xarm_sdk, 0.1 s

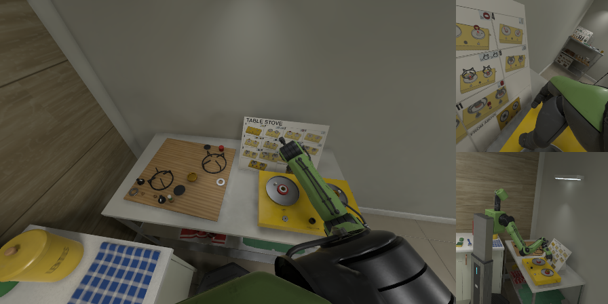R 439 -476 975, 17 -3 -98, -20 -98 0, 34, tips 15 13 124, 15 81 126, 6 43 74, -10 40 66. Base. Head -18 48. Camera 125 -25 1583, 64 -21 -74, -31 -95 0
arm.set_servo_cartesian([439.2, -476.1, 974.5, -179.7, -10.1, -11.6])
arm.set_gripper_position(305)
arm.move_thumb(14.7, 12.7, 124.2)
arm.move_index(14.8, 81.1, 125.8)
arm.move_middle(6.2, 43.2, 73.9)
arm.move_ring(-10.2, 40.2, 66.1)
base.move(0.0, 0.0, 0.0)
head.move(-18.1, 48.0)

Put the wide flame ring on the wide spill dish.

arm.set_servo_cartesian([439.7, -475.5, 974.9, -179.9, -10.1, -11.6])
arm.set_gripper_position(304)
arm.move_thumb(14.8, 12.1, 124.2)
arm.move_index(14.8, 81.7, 125.8)
arm.move_ring(-10.2, 39.8, 65.8)
base.move(0.0, 0.0, 5.9)
